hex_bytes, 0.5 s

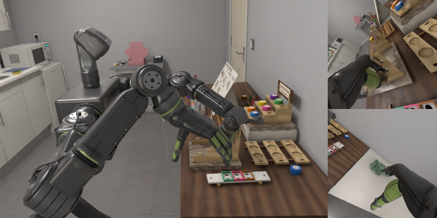R 61 337 562, 0 100 1, 100 0 -7, 96, tips 15 -12 123, 21 106 124, 4 106 125, -13 107 122, -28 104 102. L 224 581 1028, -8 100 5, 9 6 -99, 1, tips 15 -36 125, 25 -51 126, 5 -54 125, -10 -43 56, -22 -42 51. Base. Camera 671, -3 35 94, 100 7 0

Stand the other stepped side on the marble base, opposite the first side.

8008008008008008000008008008008008008008008008008008008008008008007C67FC8697E48B77FEFFF800800800800800800800800800800800800800800800800800800
